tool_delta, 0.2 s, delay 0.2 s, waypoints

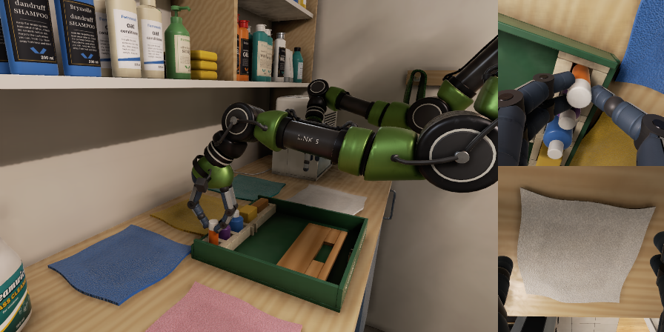R 217 257 980, 0 100 0, 37 0 93, 126, tips 0 -75 146, 12 74 147, -12 74 147. L -72 301 595, 0 100 0, -97 0 25, 13, tips 0 16 145, 12 -14 147, -12 -13 146. Base. Camera 386, 1 27 96, 100 -2 0

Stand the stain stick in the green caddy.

R500500500500501499500 L500500511499500501487t500494498i500507498m500505498
